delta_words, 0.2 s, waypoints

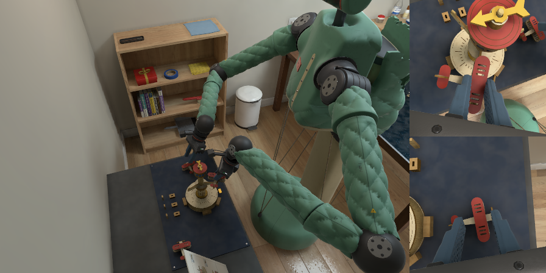R -110 1051 902, -41 89 -21, -46 0 89, 37. L 26 933 702, -39 91 10, 25 0 97, 19. Camera 1136, -2 71 71, 100 3 0

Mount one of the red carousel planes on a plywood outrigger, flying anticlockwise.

R right 0 tipaway 0 L left 1 down 8 close 18
